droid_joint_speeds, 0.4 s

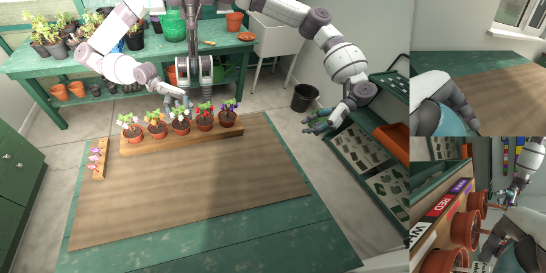R joints 39 53 -48 125 50 -34 -57, 606 -84 139, 81 14 -57, -15 99 4, 12, tips 23 35 132, 26 80 134, 9 55 79. L joints 68 63 -74 59 147 -65 -33, 689 486 110, -26 -71 -65, -94 34 0, 21, tips 21 -29 154, 22 -87 155, 9 -54 93. Torso joints 558. Base. Camera 1236 -17 733, -64 4 -76, 8 100 -1

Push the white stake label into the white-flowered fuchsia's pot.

[-0.01, 0.00, 0.00, 0.00, -0.01, 0.00, 0.01, 1.00, 0.000, 0.000, 0.000, 0.000, 0.000, 0.000, 0.000, 0.000, 0.000, 0.00, 0.00, 0.00, 0.00, 0.00, 0.00, 0.00, 0.82, 0.000, 0.000, 0.000, 0.000, 0.000, 0.000, 0.000, 0.000, 0.000, 0.000, 0.000, 0.000, 0.000]
